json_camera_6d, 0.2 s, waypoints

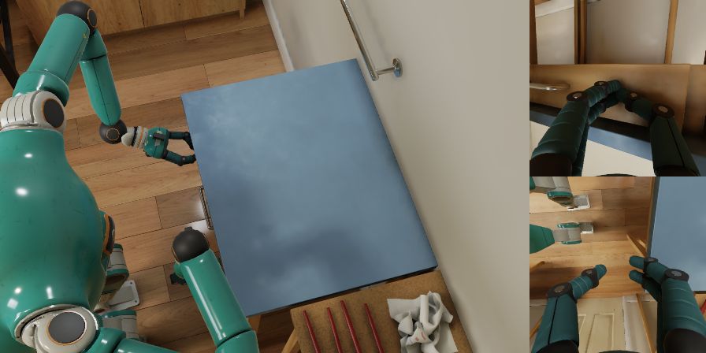R -154 235 1376, -4 41 91, 96 -23 14, 32, tips 0 -25 145, 12 24 146, -12 24 147. L -189 -67 1656, 92 24 32, 9 -91 41, 0, tips 0 6 143, 12 -4 146, -12 -5 145. Base. Camera 2180, 5 -41 -91
{"right": {"position": [-0.154, 0.235, 1.376], "rotation": [-0.271, -0.882, 0.385, 0.962, -0.233, 0.143], "gripper": 0.032, "thumb": [0.000, -0.025, 0.145], "index": [0.012, 0.024, 0.146], "middle": [-0.012, 0.024, 0.147]}, "left": {"position": [-0.189, -0.067, 1.656], "rotation": [-0.384, 0.348, 0.855, 0.093, -0.907, 0.411], "gripper": 0.000, "thumb": [0.000, 0.006, 0.143], "index": [0.012, -0.004, 0.146], "middle": [-0.012, -0.005, 0.145]}, "base": [0.000, 0.000, 0.000]}

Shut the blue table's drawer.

{"right": {"position": [-0.153, 0.235, 1.377], "rotation": [-0.271, -0.882, 0.384, 0.962, -0.233, 0.144], "gripper": 0.032, "thumb": [0.000, -0.026, 0.145], "index": [0.012, 0.025, 0.146], "middle": [-0.012, 0.025, 0.146]}, "left": {"position": [-0.176, -0.071, 1.658], "rotation": [-0.383, 0.348, 0.856, 0.085, -0.909, 0.408], "gripper": 0.000, "thumb": [0.000, -0.006, 0.137], "index": [0.012, 0.006, 0.141], "middle": [-0.012, 0.006, 0.141]}, "base": [0.000, 0.000, 0.000]}
